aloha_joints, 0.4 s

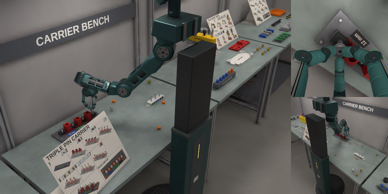R joints -29 35 69 -41 -110 -89, 526 168 88, 0 1 -100, -27 96 0, 12, tips 0 -15 153, 11 7 152, -13 8 152. Torso joints 791. Base. Camera -857 1192 1174, 57 -64 -52, -75 -66 -1
[-0.504, 0.615, 1.210, -0.722, -1.911, -1.556, 0.08, 0.000, -0.015, 0.153, 0.011, 0.007, 0.152, -0.013, 0.008, 0.152, 0.791, 0.000, 0.000, 0.000]

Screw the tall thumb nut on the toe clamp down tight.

[-0.486, 0.450, 1.513, -0.573, -1.547, -2.247, 0.12, 0.000, -0.015, 0.153, 0.018, 0.010, 0.155, -0.013, 0.007, 0.152, 0.791, 0.000, 0.000, 0.000]
